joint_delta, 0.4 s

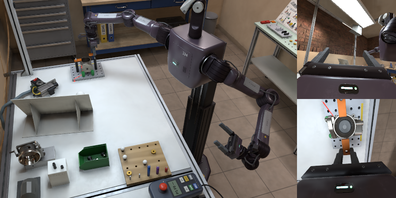R joints 105 79 -123 39 -81 16 -112, 325 -739 169, 0 0 -100, -30 -95 0, 21. L joints 121 140 -133 95 -40 101 -147, 248 443 320, 45 -69 57, -84 -55 0, 110. Torso joints 861. Base. Camera 1048 958 1282, -45 -61 -65, -82 57 3

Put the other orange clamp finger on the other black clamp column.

R500500500500500500500491 L501500500500500500500500 B500500500
